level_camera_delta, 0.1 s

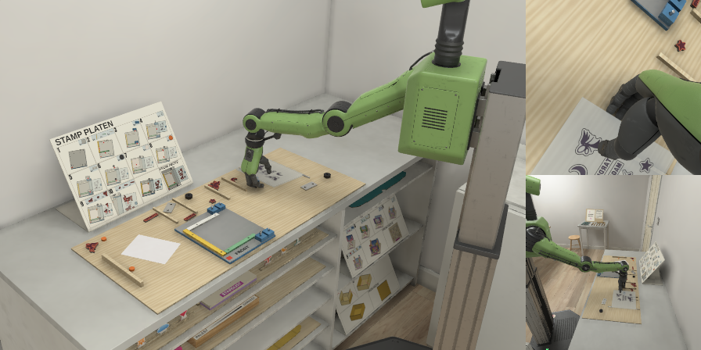R 20 1030 1824, 40 81 43, -55 59 -59, 40, tips 15 19 125, 24 74 125, 6 75 125, -10 40 66. Base. Camera 1067, 1 49 87, 100 -2 0

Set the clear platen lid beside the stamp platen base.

R509500510501499499500t501500499i500500500m501500499r500500500 B500500500
